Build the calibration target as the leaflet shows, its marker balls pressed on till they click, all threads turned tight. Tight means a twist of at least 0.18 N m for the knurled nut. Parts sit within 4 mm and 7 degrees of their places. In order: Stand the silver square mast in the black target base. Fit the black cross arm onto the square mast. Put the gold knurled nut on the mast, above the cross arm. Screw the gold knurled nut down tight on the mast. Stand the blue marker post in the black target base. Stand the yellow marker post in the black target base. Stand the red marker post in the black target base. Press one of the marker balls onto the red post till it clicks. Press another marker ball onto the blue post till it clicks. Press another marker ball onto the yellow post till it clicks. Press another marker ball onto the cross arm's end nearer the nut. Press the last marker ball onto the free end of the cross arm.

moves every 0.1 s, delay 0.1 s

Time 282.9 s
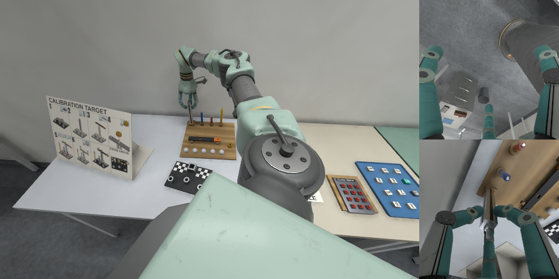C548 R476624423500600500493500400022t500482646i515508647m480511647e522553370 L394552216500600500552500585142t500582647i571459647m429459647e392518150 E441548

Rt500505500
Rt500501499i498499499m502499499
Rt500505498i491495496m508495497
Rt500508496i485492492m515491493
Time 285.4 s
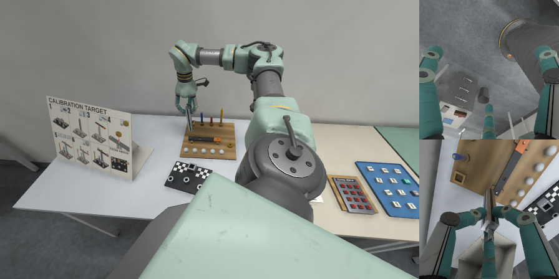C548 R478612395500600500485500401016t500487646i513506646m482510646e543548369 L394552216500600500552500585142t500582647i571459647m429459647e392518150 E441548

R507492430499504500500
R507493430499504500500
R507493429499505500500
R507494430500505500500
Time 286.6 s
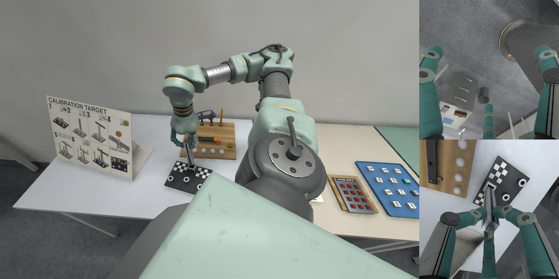C548 R482611346500600500472500404015t500487646i512507646m482510646e550548368 L394552216500600500552500585142t500582647i571459647m429459647e392518150 E441548

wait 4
R501499500
hold
hold
R501499500t500508496m518494491
hold
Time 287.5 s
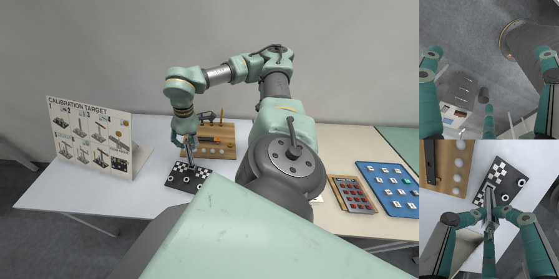C548 R482611345500600499471499404015t500487646i512507646m482510646e550548368 L394552216500600500552500585142t500582647i571459647m429459647e392518150 E441548

hold
R501500500
R502502500500501501500
R503504500499502501500
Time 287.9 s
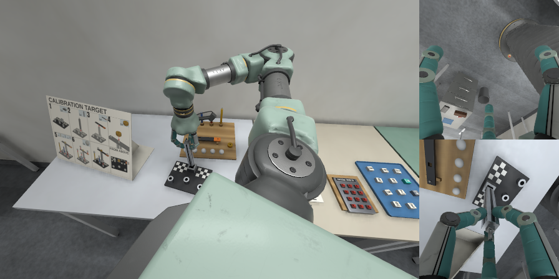C548 R482611346500600499471499404016t500487646i512507646m482510646e550548368 L394552216500600500552500585142t500582647i571459647m429459647e392518150 E441548

R503505500499503502500
R503505500
R502506500499502502500
R502506500
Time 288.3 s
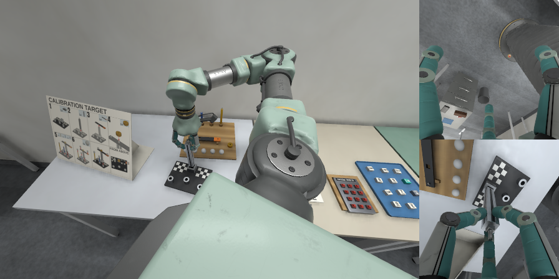C548 R483613346498600499469498405016t500487646i512507646m482510646e552549367 L394552216500600500552500585142t500582647i571459647m429459647e392518150 E441548

R501507499
R501507499
R501506499
R501506499
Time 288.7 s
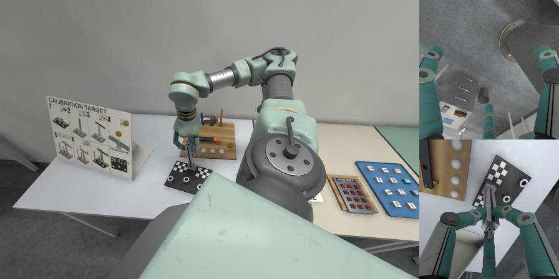C548 R483616346497600498468497405016t500487646i512507646m482510646e552550367 L394552216500600500552500585142t500582647i571459647m429459647e392518150 E441548

R501506499i481495490m519493490
R501507499
R500507499
R500507499
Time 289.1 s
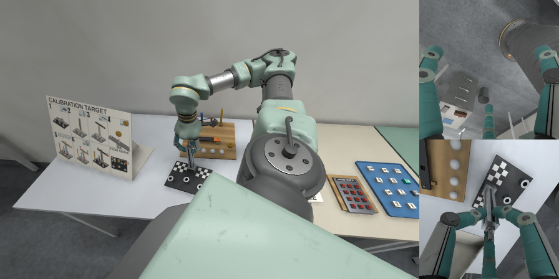C548 R483618346497600498468497405016t500487646i512507646m482510646e552551367 L394552216500600500552500585142t500582647i571459647m429459647e392518150 E441548

R500506499
R501506499
R501506499
R501507499
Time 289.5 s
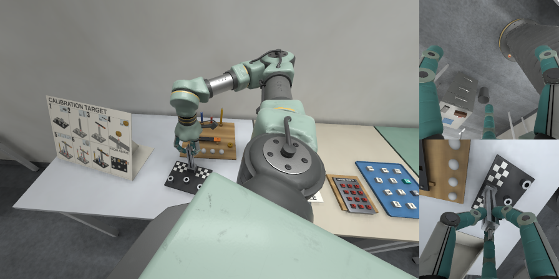C548 R483620346497600498468497405016t500487646i512507646m482510646e552551367 L394552216500600500552500585142t500582647i571459647m429459647e392518150 E441548

R501506499
R501504499
Rt500507497
hold
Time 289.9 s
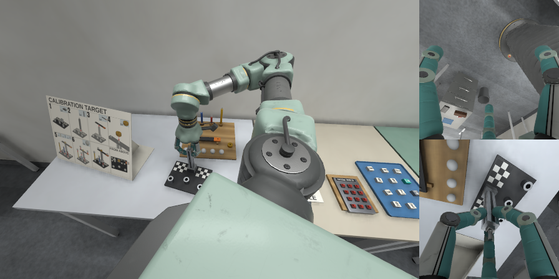C548 R483623346497600498468497405016t500487646i512507646m482510646e552552367 L394552216500600500552500585142t500582647i571459647m429459647e392518150 E441548

hold
R501499499t500504498i489497495m511497495
R501497500t500501500i499500500m501500500
R501496500t500499500i501501500m499501500
R501495501t500497500i502501500m498501500
R501494506500498500500t500496499i503502499m498501499
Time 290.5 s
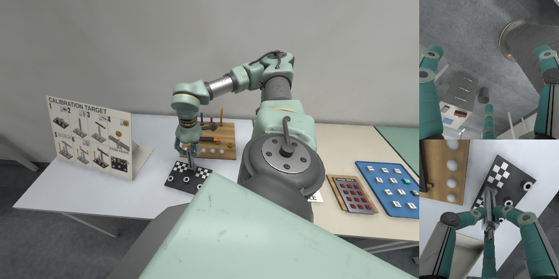C548 R483622346497600498468497405018t500487646i514508647m481511647e552552367 L394552216500600500552500585142t500582647i571459647m429459647e392518150 E441548

R501495514500496500500t500491500i507504500m494503500
R500501526500494500500t500483501i514508500m487507500
R500508537501493499500t500476501i520512500m481511500
R500517548501493499500t500473501i523514500m477513500
